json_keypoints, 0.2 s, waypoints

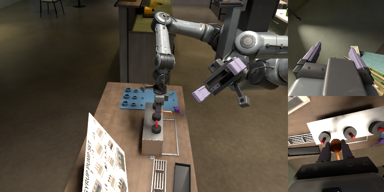R 416 8 999, 0 0 -100, -22 -98 0, 35. L 434 584 1490, 64 74 22, 55 -25 -80, 94. Base. Camera 671 1030 1748, -14 -84 -53, -99 15 3
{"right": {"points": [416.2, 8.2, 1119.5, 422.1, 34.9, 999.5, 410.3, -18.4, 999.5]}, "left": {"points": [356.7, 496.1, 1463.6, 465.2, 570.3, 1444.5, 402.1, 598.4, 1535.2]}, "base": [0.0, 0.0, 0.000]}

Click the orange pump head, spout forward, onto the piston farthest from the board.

{"right": {"points": [420.3, 21.8, 1119.5, 425.0, 43.1, 999.5, 415.6, 0.6, 999.5]}, "left": {"points": [356.8, 496.4, 1465.0, 465.0, 570.9, 1444.9, 402.7, 598.7, 1536.2]}, "base": [-0.1, -0.7, 0.000]}
